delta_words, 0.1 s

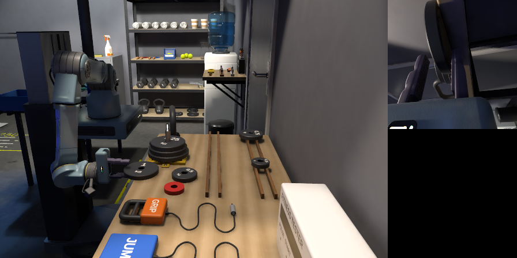R -212 429 869, 100 0 -6, 0 100 0, 34. Base. Camera 424, 0 31 95, 100 1 0

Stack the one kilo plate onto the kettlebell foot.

R right 16 up 5 near 1 tipaway 0 close 13 B500500500
